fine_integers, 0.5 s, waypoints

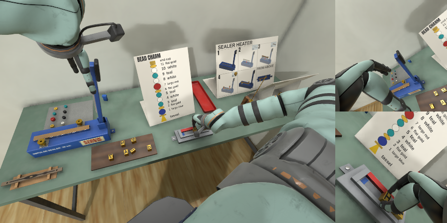R 338 -424 39, 0 0 -100, 95 -30 0, 12, tips 14 21 105, 13 53 105, 6 37 53. L 434 -75 426, 0 0 -100, -100 0 0, 81, tips 13 10 103, 18 -89 104, 3 -90 105. Base. Camera 79 -49 661, 52 -40 -76, -59 -81 3
33834,-42373,3859,25345,18545,-60,1173,1389,2102,10477,1284,5329,10530,576,3741,5281,43433,-7486,42612,-22216,22202,-2,8060,1269,1031,10332,1783,-8903,10426,341,-8952,10525,0,0,0

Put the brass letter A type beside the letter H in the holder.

34242,-40877,7036,25345,18539,-58,2245,1328,1495,10476,1279,6294,10530,575,3735,5938,43427,-7480,42622,-22216,22204,-20,8060,1269,1031,10332,1784,-8903,10426,341,-8952,10525,4,-3,2
